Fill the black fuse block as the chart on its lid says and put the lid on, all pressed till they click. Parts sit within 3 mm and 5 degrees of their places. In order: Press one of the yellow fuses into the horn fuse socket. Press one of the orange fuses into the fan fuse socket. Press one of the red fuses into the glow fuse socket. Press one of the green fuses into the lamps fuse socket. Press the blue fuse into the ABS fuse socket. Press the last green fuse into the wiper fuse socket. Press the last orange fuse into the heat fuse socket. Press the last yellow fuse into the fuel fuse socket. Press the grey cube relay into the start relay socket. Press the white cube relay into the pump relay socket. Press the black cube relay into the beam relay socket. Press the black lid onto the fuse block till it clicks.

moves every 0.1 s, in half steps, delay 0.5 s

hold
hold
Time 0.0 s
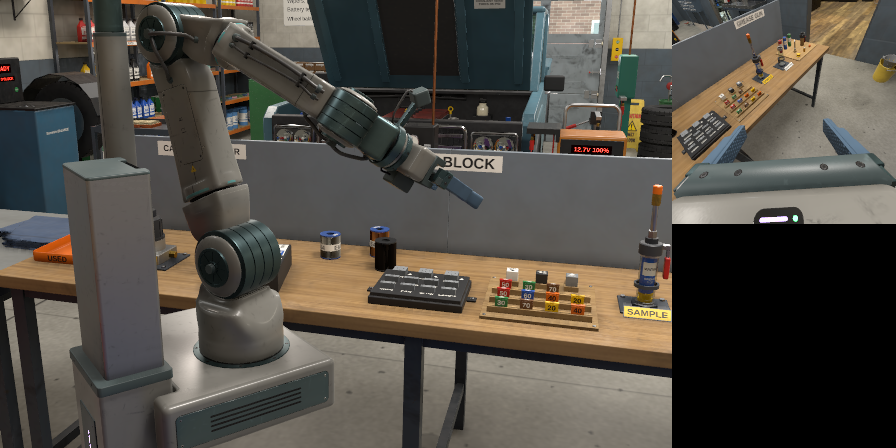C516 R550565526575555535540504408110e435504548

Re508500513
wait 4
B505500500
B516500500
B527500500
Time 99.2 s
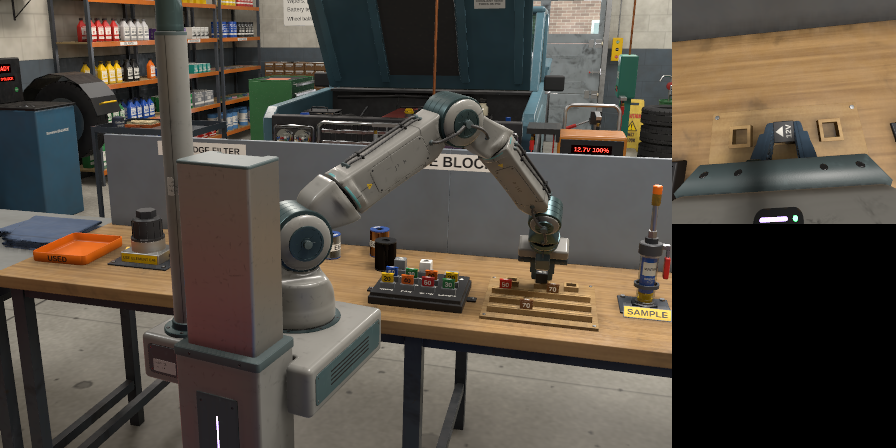C516 R627648662518581556595500470027e557544596

R460474500499426502500
R458480499500426500500
R458486499502426501500
R459490497501426503500
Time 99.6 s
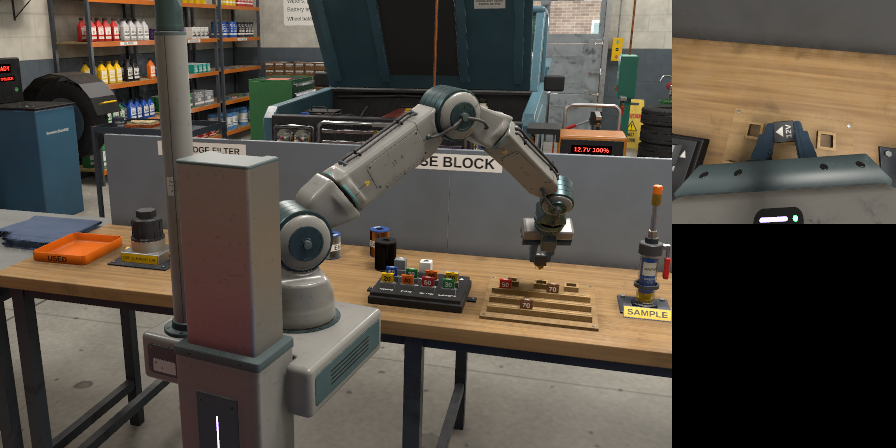C516 R624636662502581559600499498027e556541594

R460494495499426502500
R460498495499426502500
R461498494499426502500
R464498493499426502500
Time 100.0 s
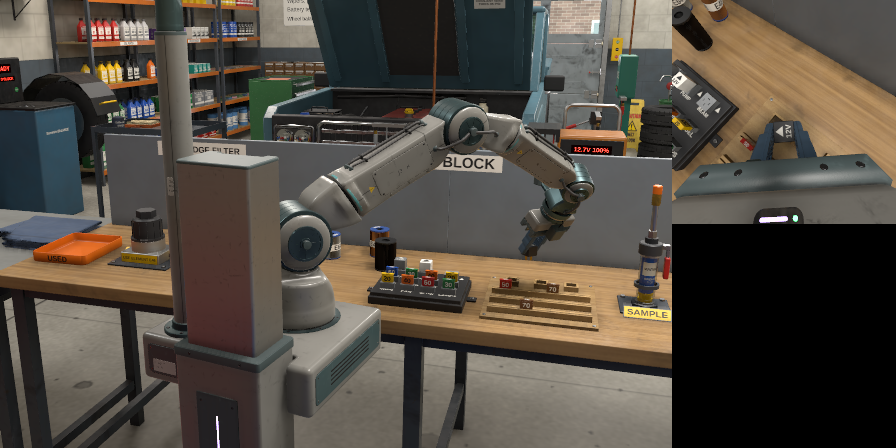C516 R616631662472581551587499549027e560548594

R467498492501426503500
R468500494501426503500
R469500492499426502500
R471500490499426502500
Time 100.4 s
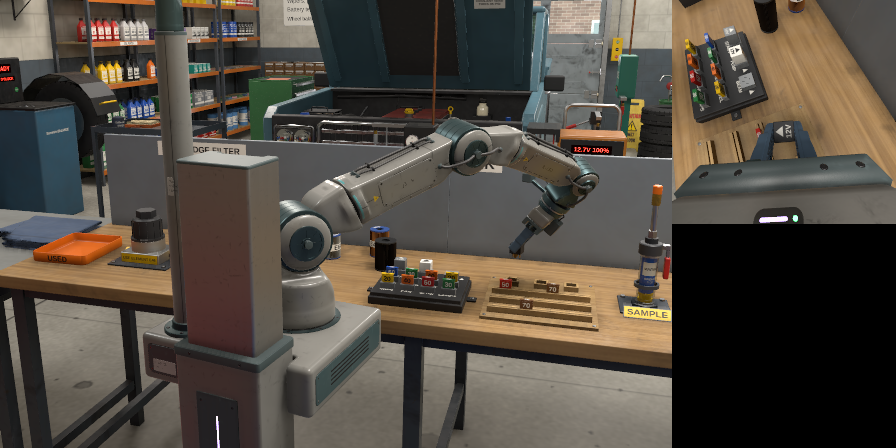C516 R607630661449581529549500587027e563559600

R473498490500426500500
R475498491500426500500
R476496493500426500500
R478498493499426502500
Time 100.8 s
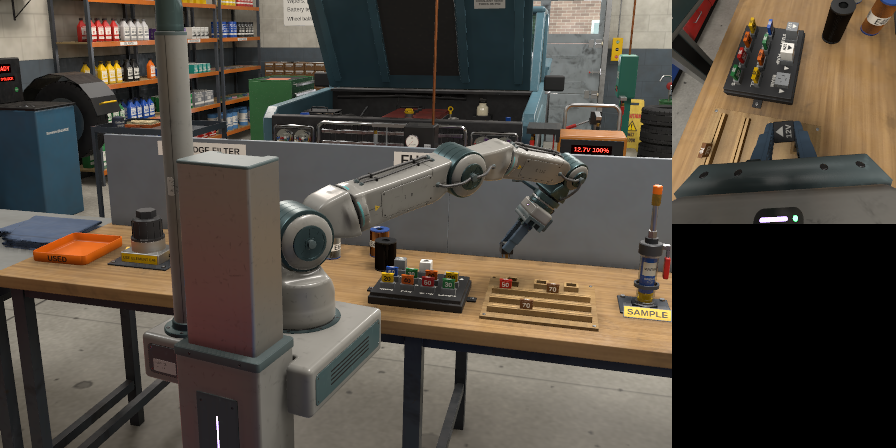C516 R601629659441581499497499600027e563572610

R480498494499426502500
R482500495500424500500
R481498497500424500500e457428510
R482498498500426500500
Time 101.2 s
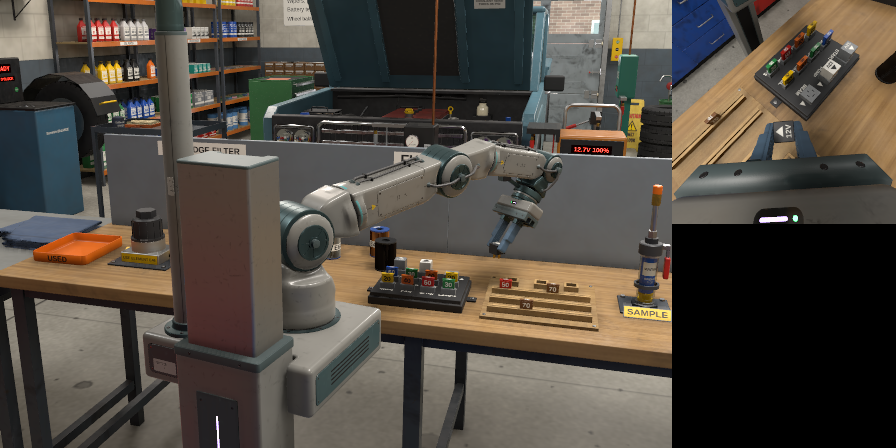C516 R595629657450581469446499584027e557575619

R481498500500426500500
R480498501500426500500
R479498503502426501500
R480500506501426503500
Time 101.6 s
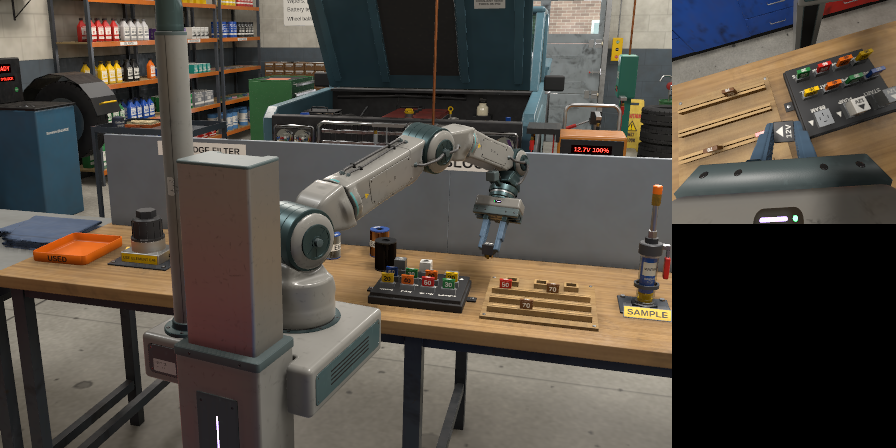C516 R591630656474581447410500544027e549563625

R480500506499428502500
R476500508500428500500
R473500508500426500500
R469502511502426501500
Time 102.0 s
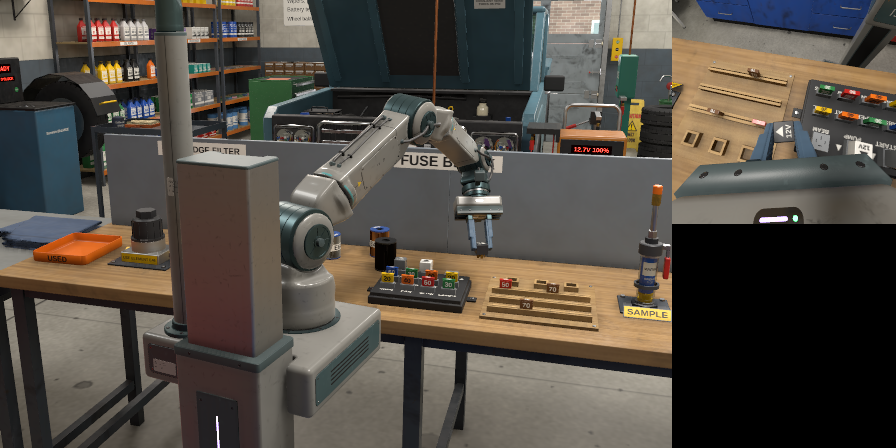C516 R587630656505581441400500492027e539548625

R465508513502426501500
R466514511499430502500
R470524509499444502500e483476482
R476530508500462500500e496492492
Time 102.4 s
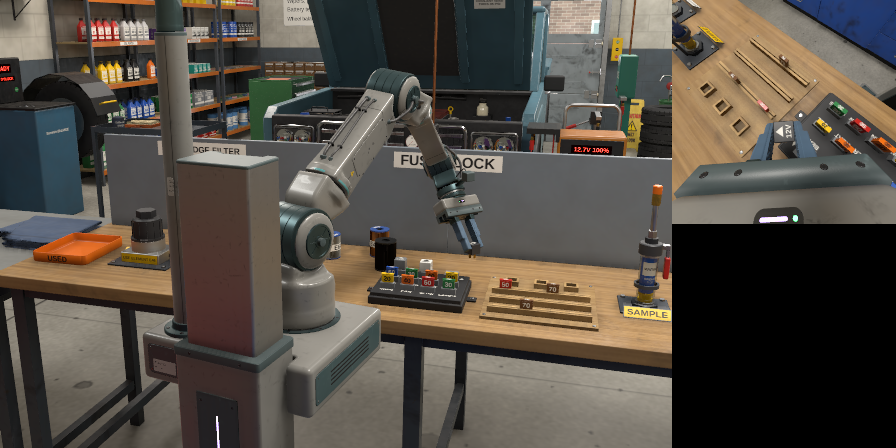C516 R582630657534581452419500442027e530535621

R488528504500480500500
R496518499
R500508500
hold
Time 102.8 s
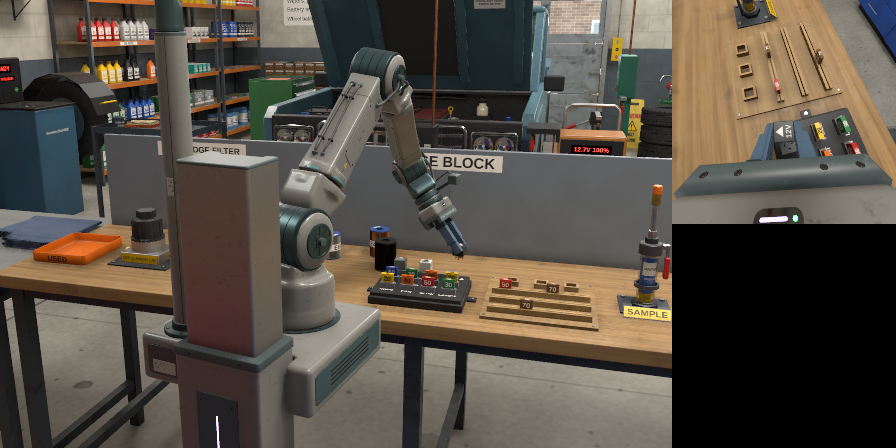C516 R575632659554581475459500409027e522524615

hold
hold
hold
R498508499
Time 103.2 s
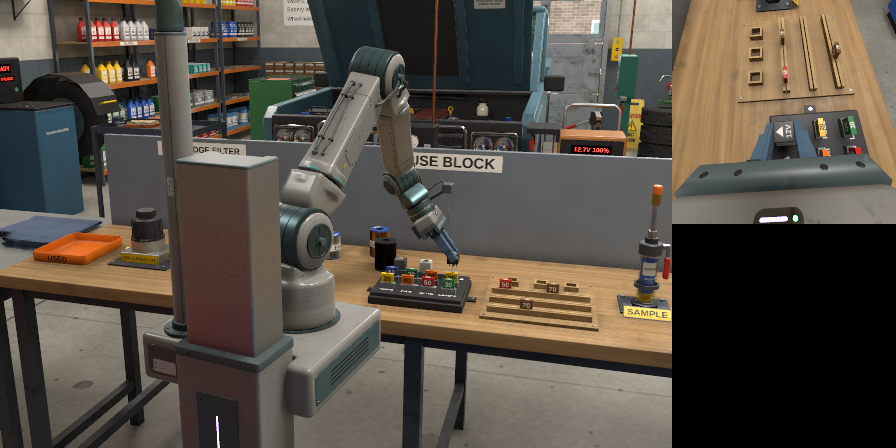C516 R573637660557581482471500404027e521524615

R494516498
R496516499
R497510501
R500510500
R500512500
R500518500
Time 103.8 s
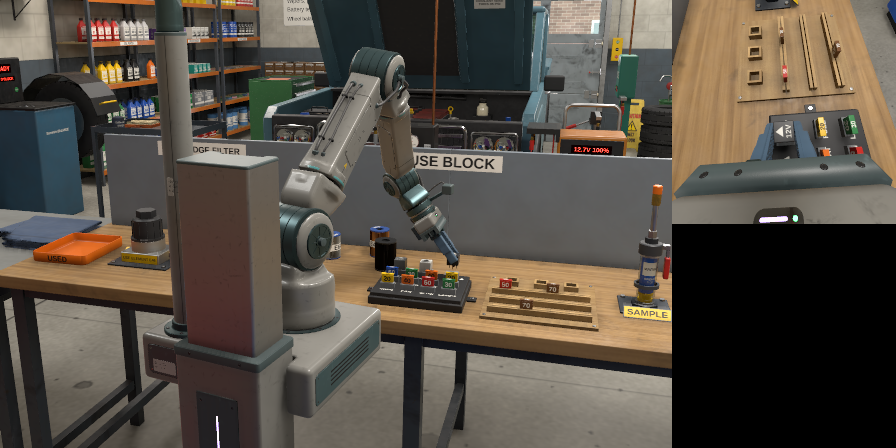C516 R572638660556581482470500404027e522524615

R499526502
R500534500
R500540500501500503500
R500540500
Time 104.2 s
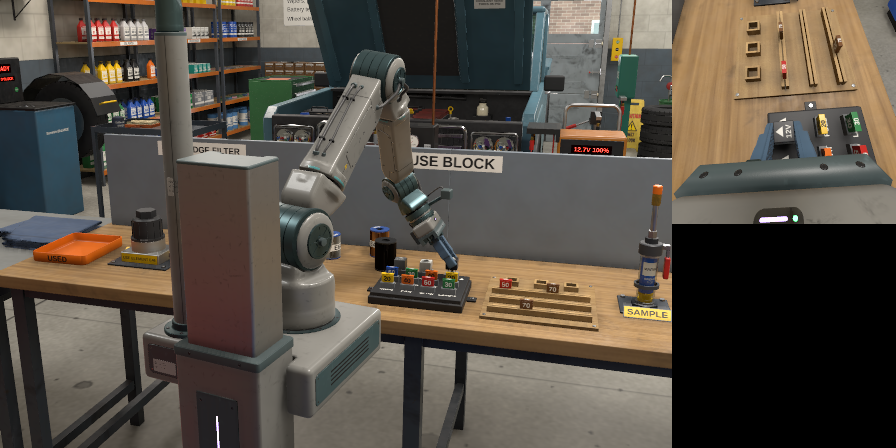C516 R572641660556581482470500405027e522525617

hold
hold
R500516500
R500500500
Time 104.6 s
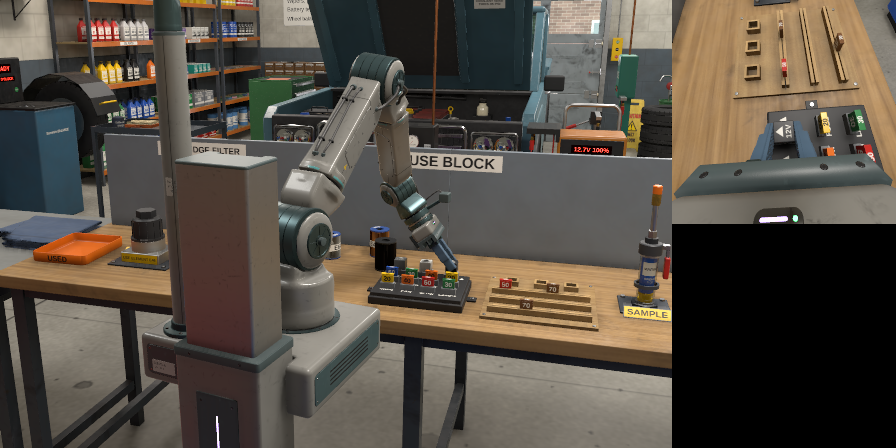C516 R572642660558579482470500405027e522527619

R500496500
hold
hold
R500496500500500500511
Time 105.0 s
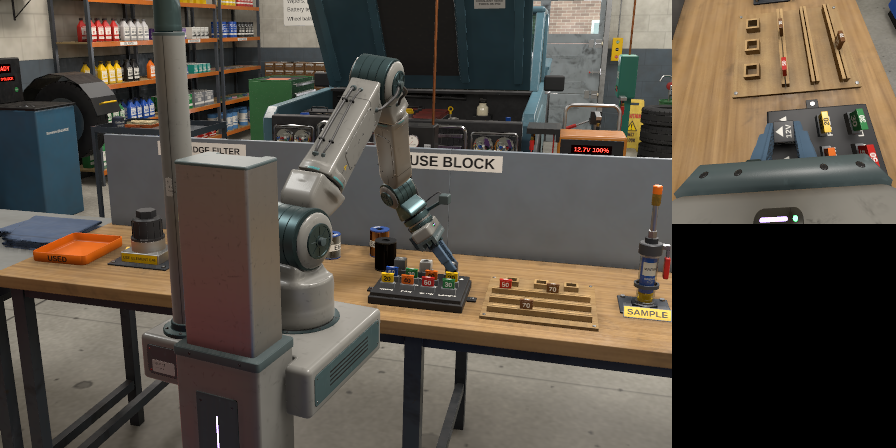C516 R572643660558579482470501405027e522528619

hold
hold
hold
R500496500
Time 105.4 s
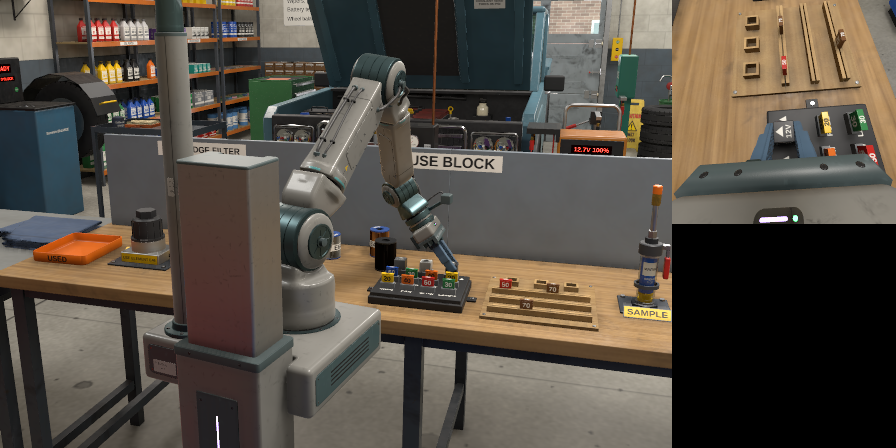C516 R572643660556581482470500405027e522527618

R501472498
R496446499
R471428505501500506500
R442426512502498508500
R411448518502496511500
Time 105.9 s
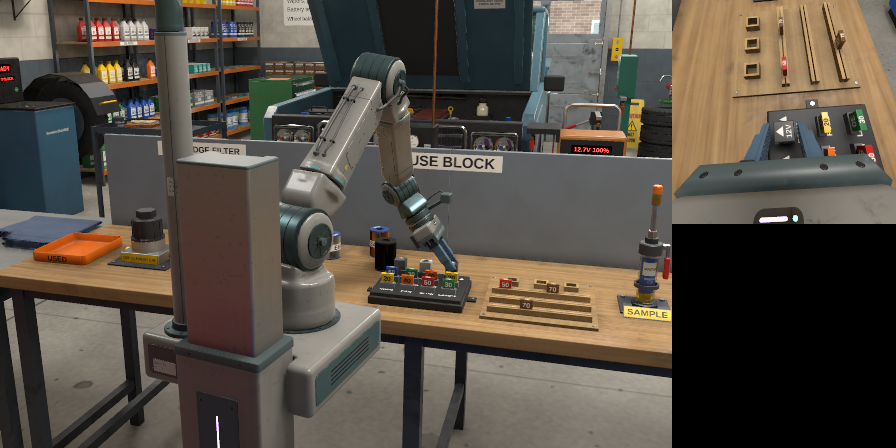C516 R572643660556581482470500404038e522527618

R390478521503496514500
R380496526503494517500
R378502525502494518500
R376504524502494518500
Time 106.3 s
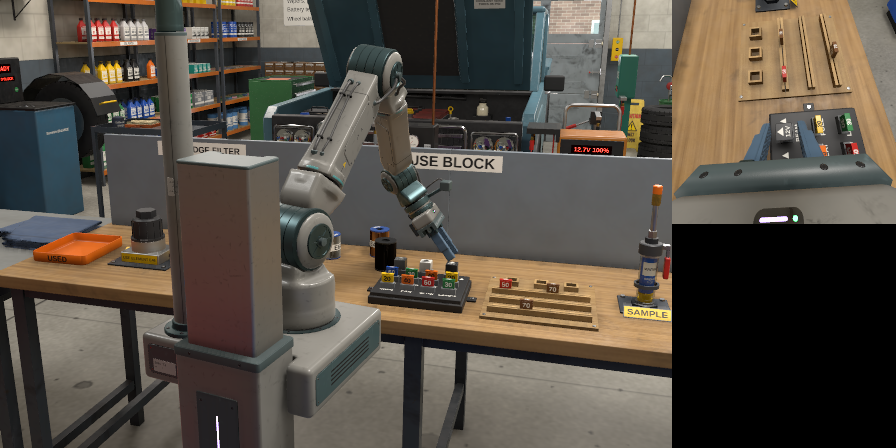C516 R570633661555581483470500404038e519521613

R378504525504494519500
R379502523504494519500e486496503
R379502523503494521500
R379504523503494521500
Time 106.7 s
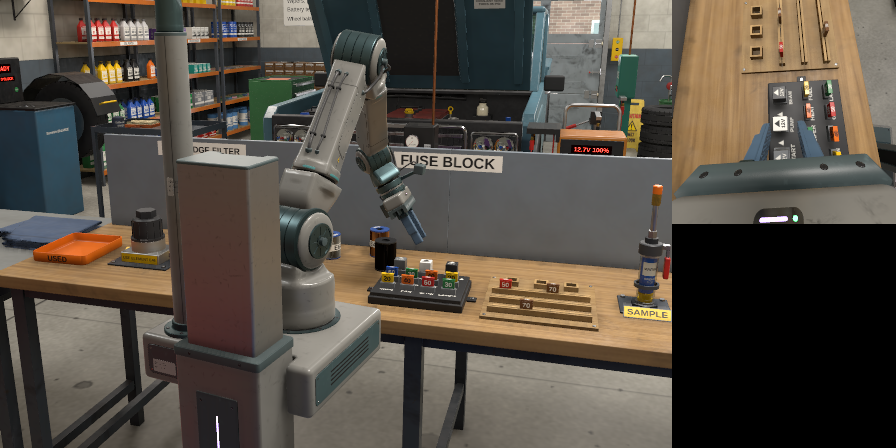C516 R548626665548587486474499403038e511515609

R378504525505494522500
R378502525506494520500
R379502523506494520500
R378502525504494519500
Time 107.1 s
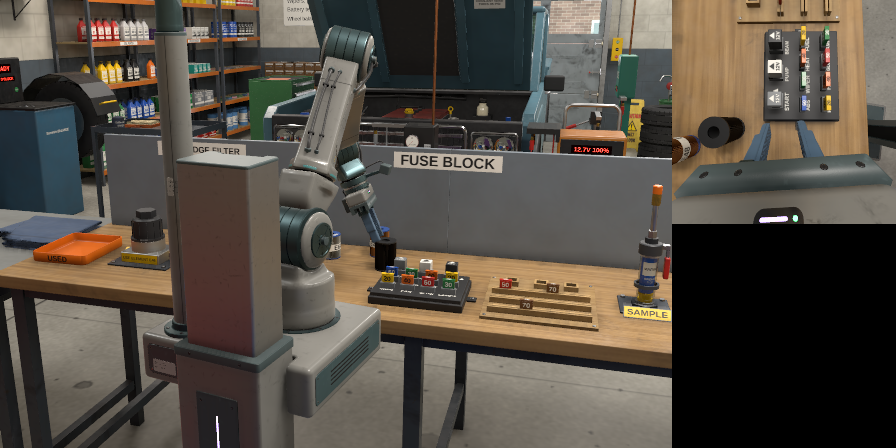C516 R522626670537593491479499402038e506514610

R378502525504494519500
R378502525502494518500
R379502523503494517500
R382506523503496514500
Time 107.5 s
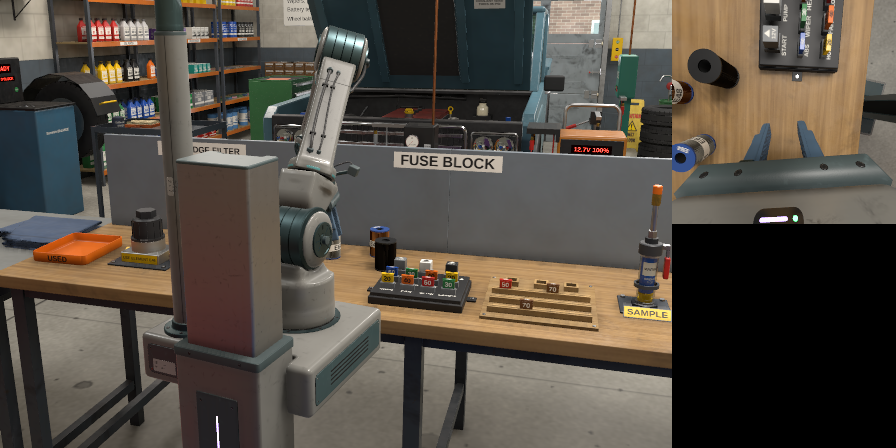C516 R497627675523597495483498401038e503514612

R390510521504496512500
R415516516503498509500
R443520510
R472518506501500503500
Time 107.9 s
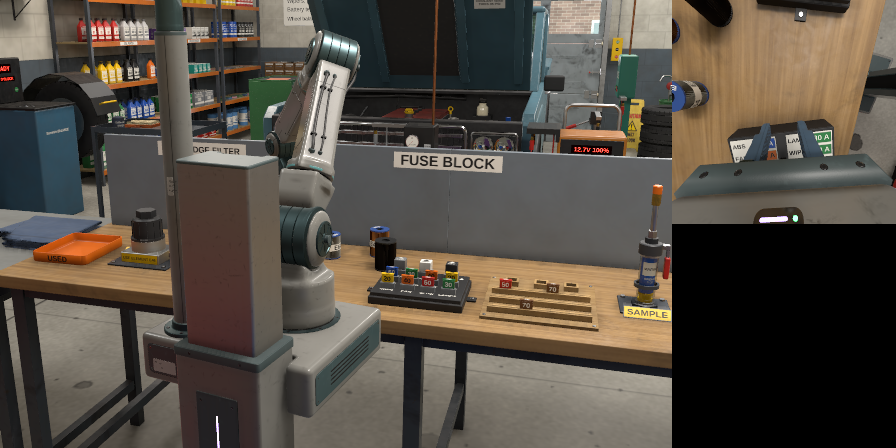C516 R471627680510600498488499401038e498517618

R489512502
R500506500
R503502499
hold
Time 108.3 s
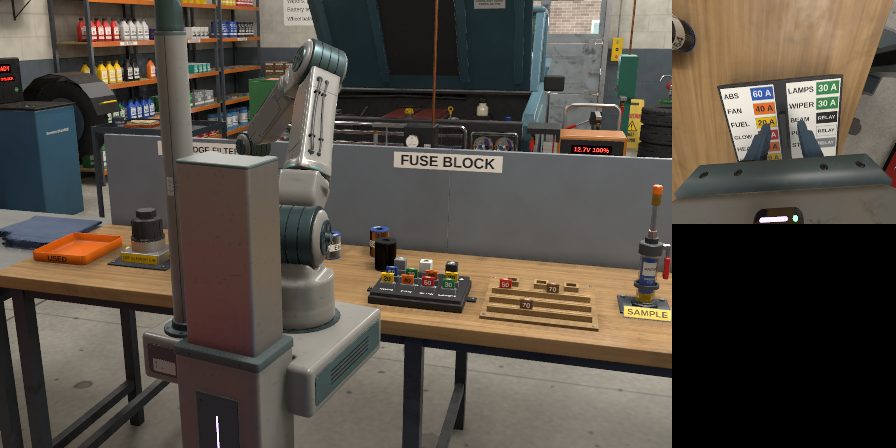C516 R448629684501600500491500400038e492522625

R500500500
hold
hold
hold
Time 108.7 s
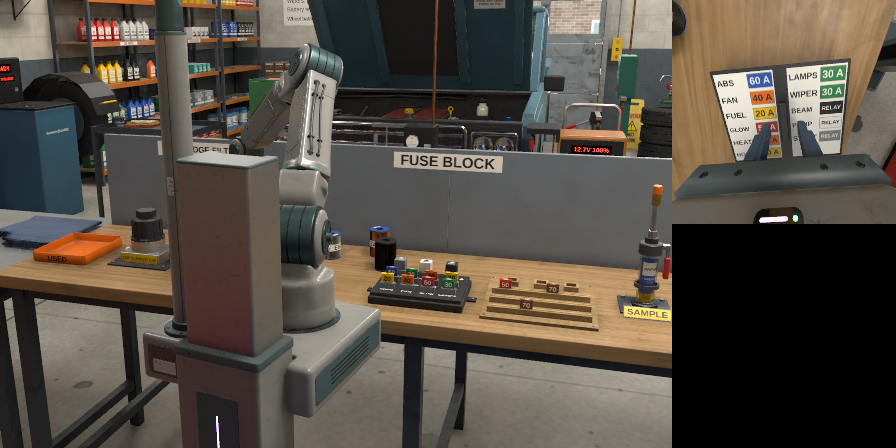C516 R445632684500600500491500400038e490524628

R497516501
R494530501
R494538501
R498534499
R501524498
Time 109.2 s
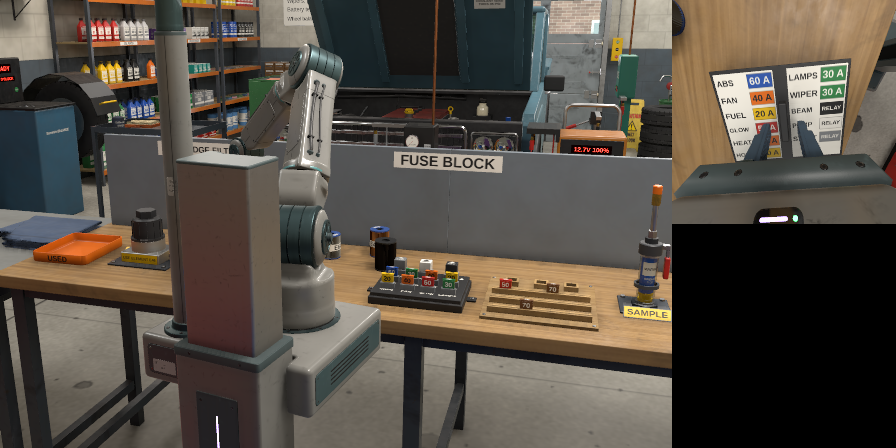C516 R445632684500600500491500400038e490524628

R500512500
R500504500
hold
hold
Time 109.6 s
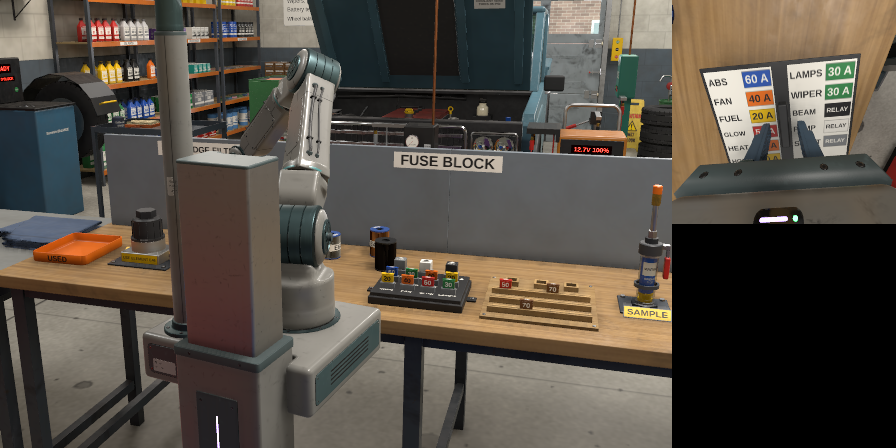C516 R444638684500600500491500400038e489526630

R500500500500500500462
hold
hold
hold
hold
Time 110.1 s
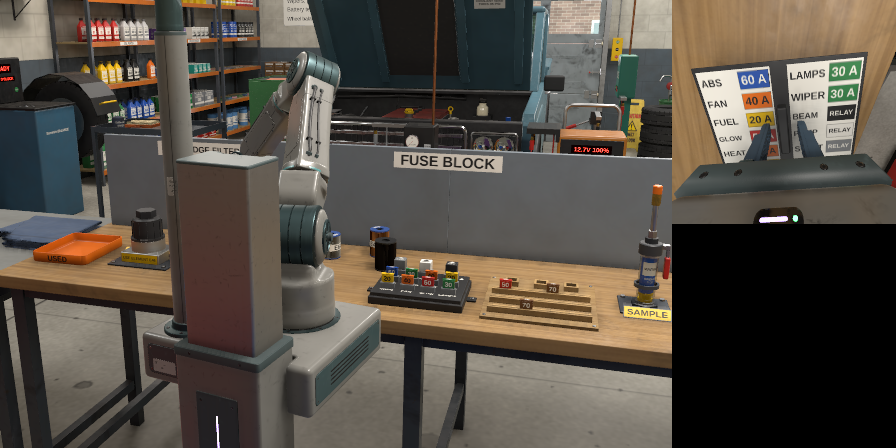C516 R444641684500600500491500400038e489528632

hold
R500482500
R502454501e512484482
R502422501
R503398499500498500500
R515394491500492500500
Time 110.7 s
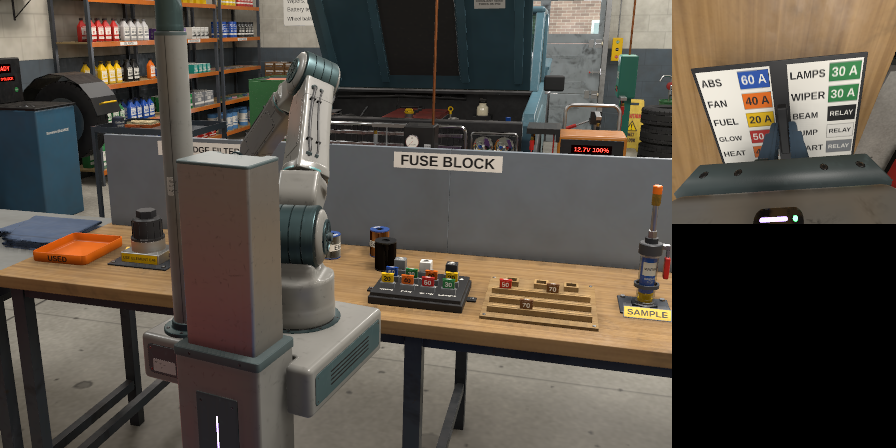C516 R444641684500600500491500400013e489528632

R543408478500482500500
R575438466500472500500
R594470456499466502500
R604492451497462501500
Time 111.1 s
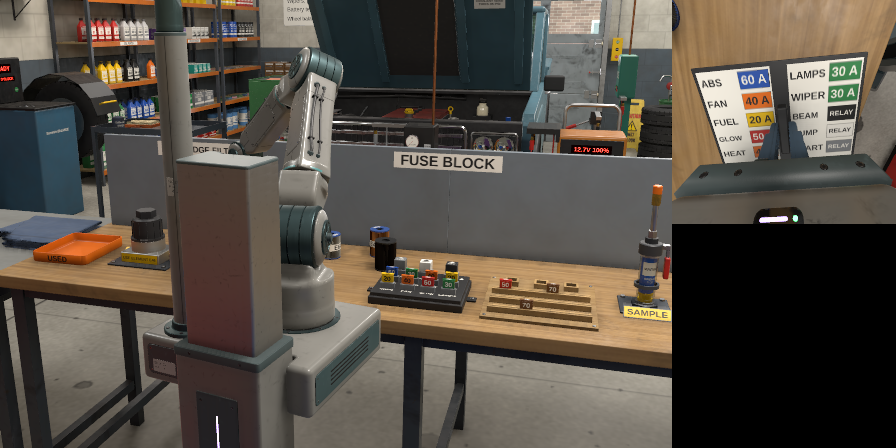C516 R444632684500600500491500400013e490524628

R607500451498460499500
R607500451500458500500
R606498452500456500500e542484437
R608498456498454499500
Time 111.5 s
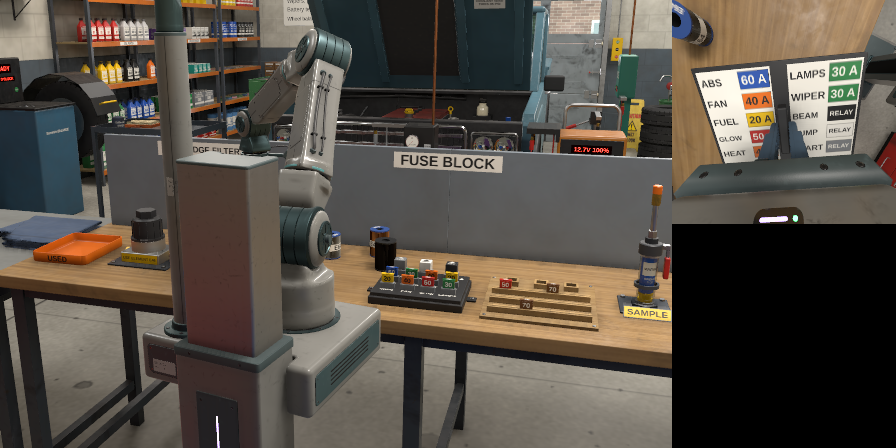C516 R452614681500600501503501400013e496515615

R610500460498452499500
R609500462499452502500
R610498464499454502500
R614498469500454500500
